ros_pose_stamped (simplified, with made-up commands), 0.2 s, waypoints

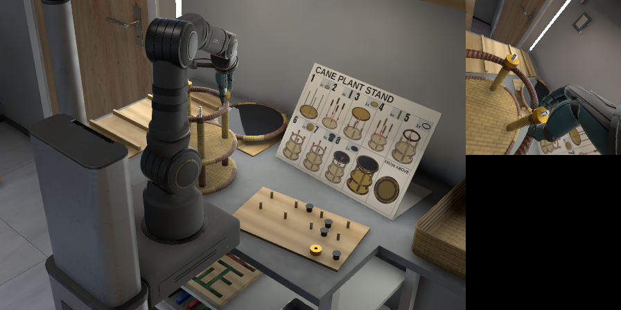R 436 197 243, -1 -2 -100, 84 54 -2, 35, tips 13 16 104, 18 63 105, 4 63 105. Base. Camera -671 -830 1005, 63 56 -53, 67 -74 1
pose: {position: {x: 0.4362, y: 0.1973, z: 0.2434}, orientation: {x: -0.481, y: -0.877, z: 0.010, w: 0.001}}
gripper: {position: 0.0348}
thumb: {thumb_x: 0.0127, thumb_y: 0.0156, thumb_z: 0.1042}
index: {index_x: 0.0176, index_y: 0.0630, index_z: 0.1051}
middle: {middle_x: 0.0036, middle_y: 0.0630, middle_z: 0.1050}
base: {forward: 0.0000, left: 0.0000, turn_left: 0.000}

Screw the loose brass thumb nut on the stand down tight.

pose: {position: {x: 0.4379, y: 0.1987, z: 0.2449}, orientation: {x: -0.237, y: -0.971, z: 0.000, w: -0.001}}
gripper: {position: 0.0347}
thumb: {thumb_x: 0.0125, thumb_y: 0.0157, thumb_z: 0.1042}
index: {index_x: 0.0174, index_y: 0.0624, index_z: 0.1049}
middle: {middle_x: 0.0036, middle_y: 0.0635, middle_z: 0.1055}
base: {forward: -0.0001, left: 0.0000, turn_left: 0.000}
